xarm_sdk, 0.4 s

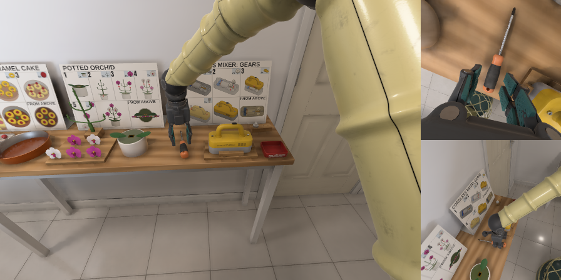R 693 221 73, 0 1 -100, 37 -93 -1, 48. Camera 136 13 514, 78 12 -61, 16 -99 0
arm.set_servo_cartesian([693.3, 221.0, 72.6, -179.3, -0.1, 21.5])
arm.set_gripper_position(367)

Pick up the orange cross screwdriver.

arm.set_servo_cartesian([689.9, 217.3, 66.9, -179.3, -0.2, 21.5])
